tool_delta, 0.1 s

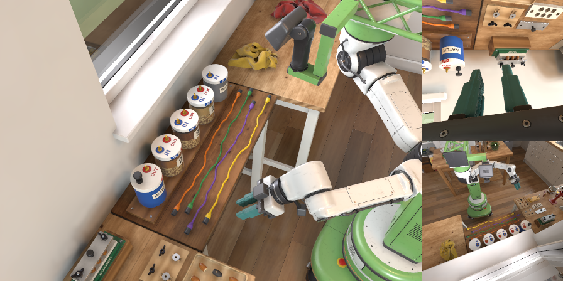R 44 923 488, -71 70 3, -5 -1 -100, 27. Base. Camera 2041, -4 78 62, 100 5 0

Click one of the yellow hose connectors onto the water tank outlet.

R509483530487482489500 B500500500
